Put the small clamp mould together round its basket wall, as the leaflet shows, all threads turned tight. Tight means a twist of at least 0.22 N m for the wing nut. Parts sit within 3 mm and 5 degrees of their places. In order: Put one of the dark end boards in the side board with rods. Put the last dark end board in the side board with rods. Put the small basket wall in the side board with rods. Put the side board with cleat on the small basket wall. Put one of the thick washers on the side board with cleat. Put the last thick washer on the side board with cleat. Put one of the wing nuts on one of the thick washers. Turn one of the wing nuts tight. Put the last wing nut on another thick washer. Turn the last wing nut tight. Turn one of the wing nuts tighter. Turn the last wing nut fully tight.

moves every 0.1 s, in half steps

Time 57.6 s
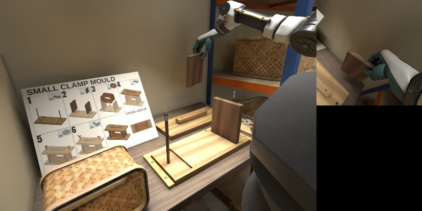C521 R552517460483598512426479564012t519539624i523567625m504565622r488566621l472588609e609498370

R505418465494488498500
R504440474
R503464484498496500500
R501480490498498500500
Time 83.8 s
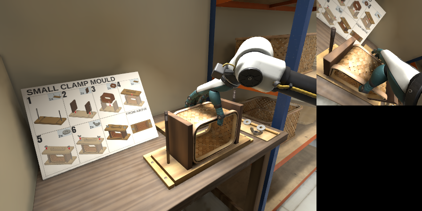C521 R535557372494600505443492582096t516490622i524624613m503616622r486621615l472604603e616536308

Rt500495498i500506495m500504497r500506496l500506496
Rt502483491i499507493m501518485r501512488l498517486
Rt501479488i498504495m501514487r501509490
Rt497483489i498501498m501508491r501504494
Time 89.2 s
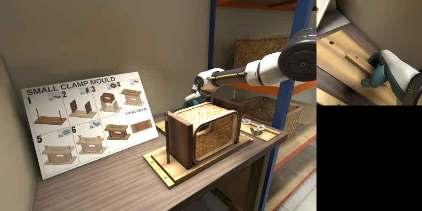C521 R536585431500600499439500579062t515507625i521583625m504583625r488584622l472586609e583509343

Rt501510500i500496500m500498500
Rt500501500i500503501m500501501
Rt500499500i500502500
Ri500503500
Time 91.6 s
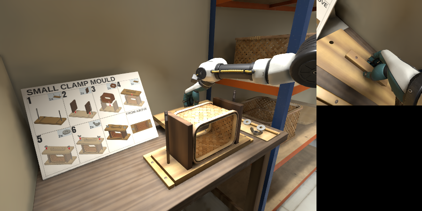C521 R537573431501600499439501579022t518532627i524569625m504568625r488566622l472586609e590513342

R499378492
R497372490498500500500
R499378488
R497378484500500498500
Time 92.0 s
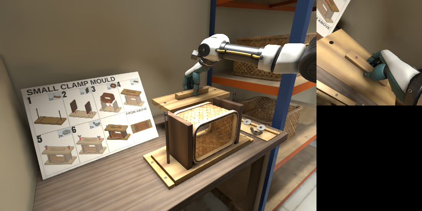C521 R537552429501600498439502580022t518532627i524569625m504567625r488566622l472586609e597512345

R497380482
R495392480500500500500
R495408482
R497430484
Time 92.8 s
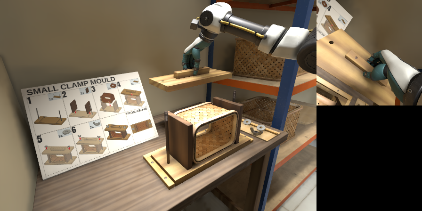C521 R535530425502600498439503580022t518531627i524569625m504567625r488566622l472586609e599507349

hold
B496500500
B483500500
B467500501
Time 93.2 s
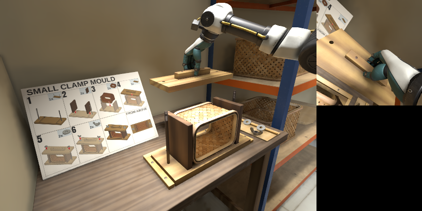C521 R537531424502600497439503580022t518532627i524569625m504567625r488566622l472586609e601507348

B454500501
B450500501
B455501500
B470501500
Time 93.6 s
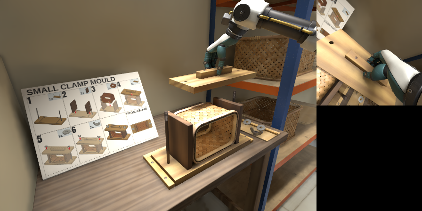C521 R558529413501600498439502579022t517531627i524569625m504567625r488566622l472586609e619507339

hold
hold
hold
hold
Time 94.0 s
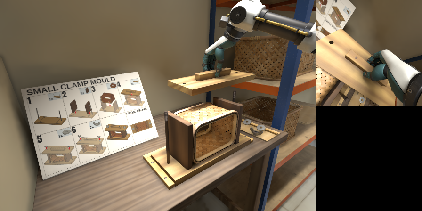C521 R554531414502600497439503579022t518531627i524569625m504567625r488566622l472586609e618507337

hold
hold
hold
hold
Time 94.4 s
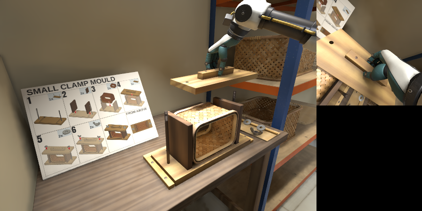C521 R557530413501600498439502579022t517531627i524569625m504567625r488566622l472586609e620507337

hold
hold
hold
R490484475500500500500
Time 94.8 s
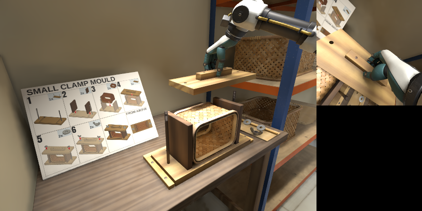C521 R555530413502600498439503579022t517531627i524569625m504567625r488566622l472586609e619507337

R476476450
R456468419498500498500
R447466402
R442466392496500496500
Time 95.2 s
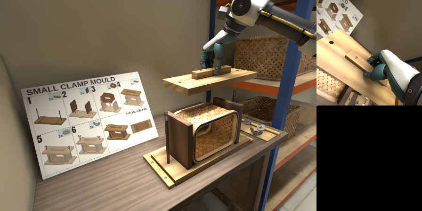C521 R549527401502600497439504579022t517531627i524569625m504567625r488566622l472586609e615512333

R443468388
R448474392496500498500
R454486397496500498500
R464506418
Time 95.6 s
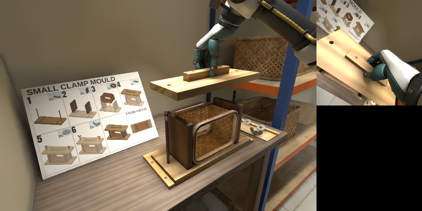C521 R538524379504600494440507579022t517531627i524569625m504567625r488566622l472586609e603518322

R476524442498500498500
R488534469
R497530486
R502516496
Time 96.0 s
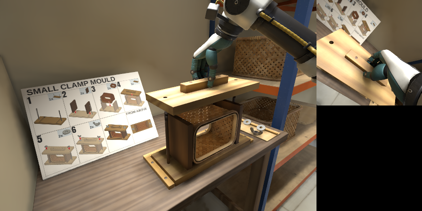C521 R536531374505600494440508579022t517531627i524569625m504567625r488566622l472586609e600522315

R502502498
hold
hold
hold
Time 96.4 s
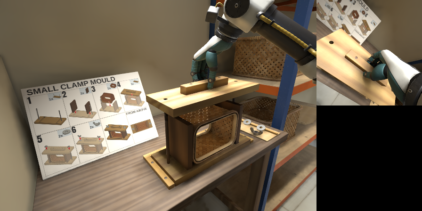C521 R536531374505600494440508579022t517531627i524569625m504567625r488566622l472586609e601523314

hold
R500496498
R500502498498500500500
R500504496498500498500
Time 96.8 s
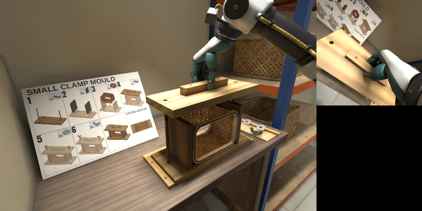C521 R535532374505600493440509579022t517531627i524569625m504567625r488566622l472586609e601523314

R500502496
R500500496
R502502498
R502506496
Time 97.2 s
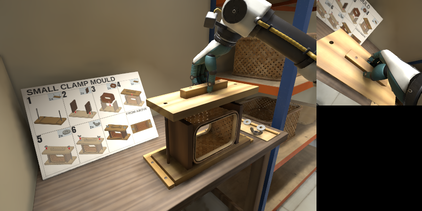C521 R535534374505600492440509579022t517531627i524569625m504567625r488566622l472586609e601523314

R502506498
R500506496
R500504498
R500504496
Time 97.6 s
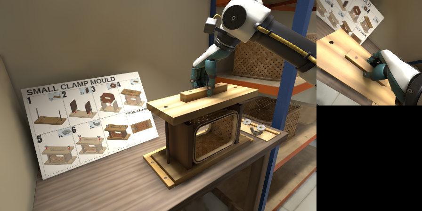C521 R535537374505600492440509579022t517531627i524569625m504567625r488566622l472586609e602524313

R502504498
R502504496
R502504496
R500504496
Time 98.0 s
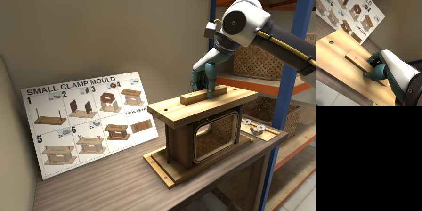C521 R536539374505600492440509579022t517531627i524569625m504567625r488566622l472586609e603525312

R500506496
R500506498
R502506498
R502504498
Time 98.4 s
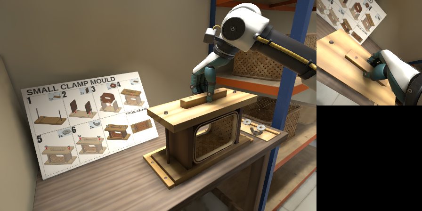C521 R536542374505600492440509579022t517531627i524569625m504567625r488566622l472586609e603525312

R502504496
R500504496
R500504496
hold
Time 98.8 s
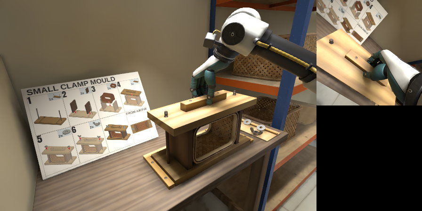C521 R535544374505600492440509579022t517531627i524569625m504567625r488566622l472586609e604526311

hold
R502500496t499525492i499489497m501489496r499500500
Rt499509498i500496499m500496499r499500500
Rt500499500i500501500m500501500r500501500l500501500
R502494496t500497500i500503500m500503500r501503500l500502500
